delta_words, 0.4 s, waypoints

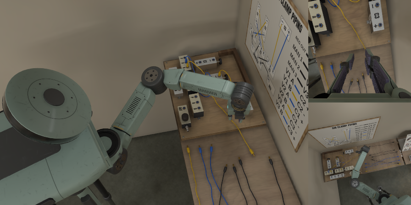R 215 1171 769, 1 97 24, 100 0 -6, 30. Base. Camera 1326, -10 80 60, 99 12 0

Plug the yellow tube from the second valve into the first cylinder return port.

R right 56 down 64 near 73 tipnear 15 ccw 24 tipright 2 B500500500
